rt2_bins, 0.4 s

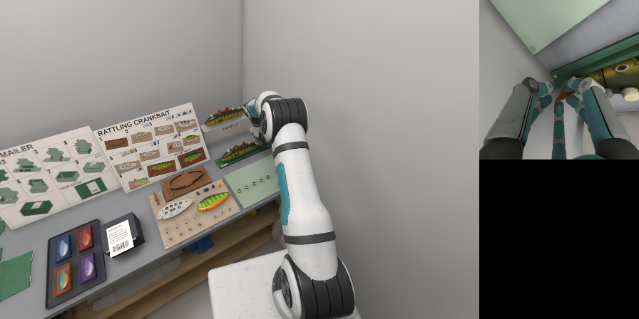R 763 -158 56, 16 -35 -92, 94 33 4, 26, tips 0 -21 147, 21 -7 147, 12 17 146, -13 17 146, -21 -6 147. Base. Camera 20 167 814, 63 -16 -76, -25 -97 0

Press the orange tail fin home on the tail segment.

0 128 133 141 124 158 197 214 128 128 128 128 128 128 128 128 128 129 128 128 129 127 127 128 128 128
